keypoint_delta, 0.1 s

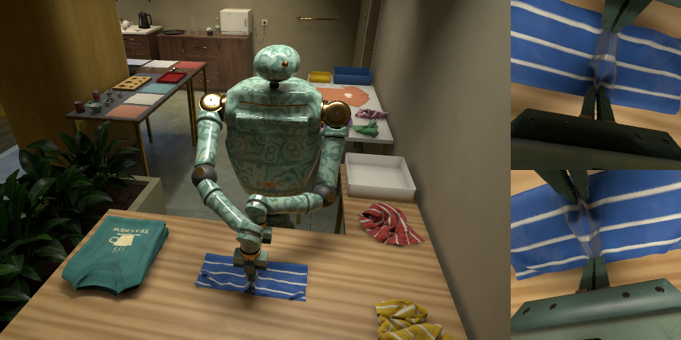R -15 945 852, 1 100 6, 99 0 -15, 2. L 1 947 959, -2 99 -15, -99 0 16, 6. Base. Camera 1801, 0 51 86, 100 0 0

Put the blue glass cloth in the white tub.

R501505500504501500495501501 L501505500495500500504500499 B500500500
